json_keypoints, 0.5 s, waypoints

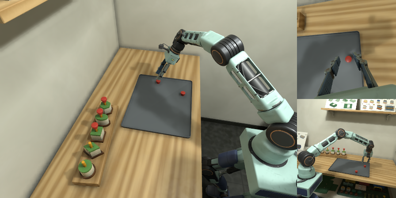R 561 -457 901, 43 11 -90, 22 -98 -1, 52. Base. Camera 454 461 1606, 13 -69 -71, -98 -20 1
{"arm": {"points": [509.6, -470.3, 1008.1, 553.4, -422.2, 901.2, 569.1, -492.0, 900.1]}, "base": [0.0, 0.0, 0.000]}

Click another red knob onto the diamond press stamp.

{"arm": {"points": [508.2, -474.1, 1004.1, 552.3, -426.5, 897.0, 567.9, -496.3, 896.3]}, "base": [0.0, -0.1, 0.000]}
